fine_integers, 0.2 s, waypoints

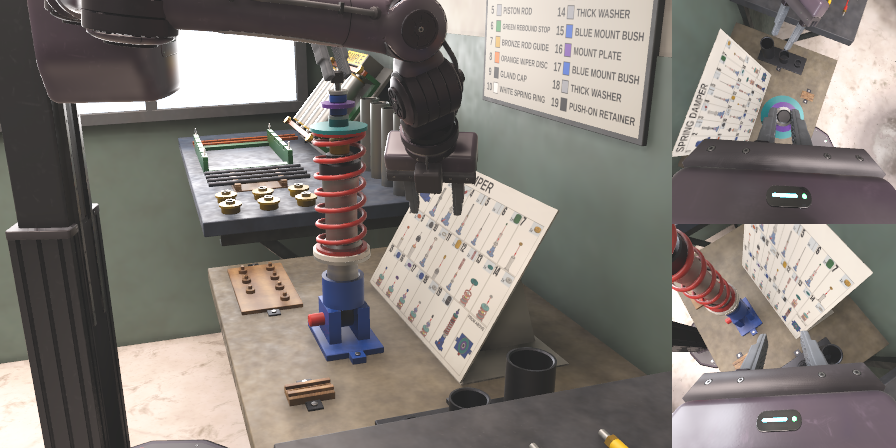R 543 -316 301, 15 57 -81, 97 -25 0, 47. L 413 -124 462, 25 -43 -87, -86 -50 0, 19. Base. Camera 409 -1225 575, 0 95 -31, 100 -1 -3
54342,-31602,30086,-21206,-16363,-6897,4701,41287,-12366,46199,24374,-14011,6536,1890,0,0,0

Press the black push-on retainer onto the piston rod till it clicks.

54339,-31581,30098,-21209,-16368,-6892,4701,41319,-12386,45625,24369,-14012,6539,897,1,-5,-1
